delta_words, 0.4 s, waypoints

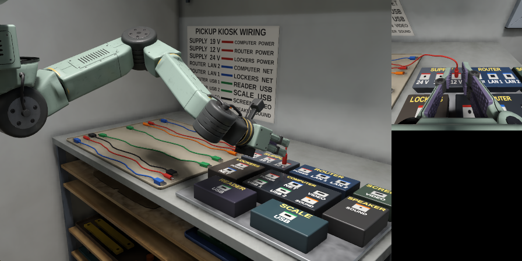R 204 296 870, 68 42 60, 66 0 -75, 22. Base. Camera 1207, 0 28 96, 100 1 0

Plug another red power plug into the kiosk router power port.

R left 16 up 37 away 25 tipnear 8 cw 8 tipleft 11 close 1 B500500500
